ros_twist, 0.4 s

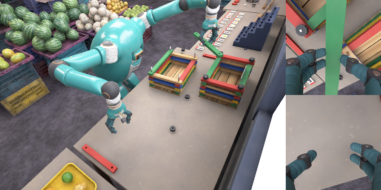R 352 -563 893, -2 0 -100, -48 -88 1, 61, tips 0 -40 145, 12 39 146, -12 39 146. L 592 112 1023, 0 1 -100, -75 -67 -1, 22, tips 0 20 145, 12 -20 146, -12 -19 146. Base. Camera 745 -940 1585, -39 61 -69, 89 45 -10

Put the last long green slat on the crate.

right_twist: {linear: {x: -0.073, y: -0.227, z: -0.056}, angular: {x: 0.00, y: 0.01, z: 0.50}}
right_gripper: {position: 0.062}
right_thumb: {thumb_x: 0.000, thumb_y: 0.000, thumb_z: 0.000}
right_index: {index_x: 0.000, index_y: 0.000, index_z: 0.000}
right_middle: {middle_x: 0.000, middle_y: 0.000, middle_z: 0.000}
left_twist: {linear: {x: -0.045, y: -0.159, z: -0.006}, angular: {x: -0.01, y: 0.01, z: -0.91}}
left_gripper: {position: 0.007}
left_thumb: {thumb_x: 0.000, thumb_y: 0.000, thumb_z: 0.000}
left_index: {index_x: 0.000, index_y: 0.000, index_z: 0.000}
left_middle: {middle_x: 0.000, middle_y: 0.000, middle_z: 0.000}
cmd_vel: {linear: {x: 0.000, y: 0.000}, angular: {z: 0.000}}
